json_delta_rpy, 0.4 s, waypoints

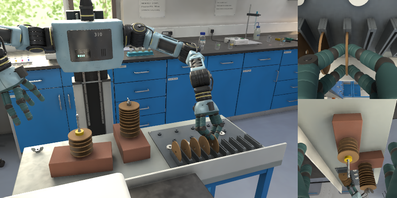R 522 -230 224, 7 37 -93, -99 17 0, 112, tips 19 -66 131, 19 66 131, -19 66 131, -19 -66 131. L 613 361 63, 53 0 -85, 0 100 0, 0, tips 18 6 131, 19 -8 131, -19 -7 131, -19 6 130. Base. Camera 1255 -88 534, -87 28 -39, 31 95 0

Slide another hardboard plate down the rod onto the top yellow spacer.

{"right": {"position": {"x": -0.2, "y": -0.1, "z": 0.2}, "rotation": {"roll": -0.1, "pitch": 0.0, "yaw": 0.0}, "thumb": {"thumb_x": 0.0, "thumb_y": 0.1, "thumb_z": 0.0}, "index": {"index_x": 0.0, "index_y": -0.1, "index_z": 0.1}, "middle": {"middle_x": 0.0, "middle_y": -0.1, "middle_z": 0.0}, "ring": {"ring_x": 0.0, "ring_y": 0.1, "ring_z": 0.0}}, "left": {"position": {"x": -1.4, "y": -10.2, "z": 69.6}, "rotation": {"roll": -0.8, "pitch": -0.7, "yaw": 0.5}, "thumb": {"thumb_x": 0.0, "thumb_y": -14.6, "thumb_z": -7.8}, "index": {"index_x": 0.0, "index_y": 22.8, "index_z": -13.1}, "middle": {"middle_x": 0.0, "middle_y": 22.7, "middle_z": -13.0}, "ring": {"ring_x": 0.0, "ring_y": -20.9, "ring_z": -12.7}}, "base": {"forward": 0.1, "left": 0.0, "turn_left": 0.0}}
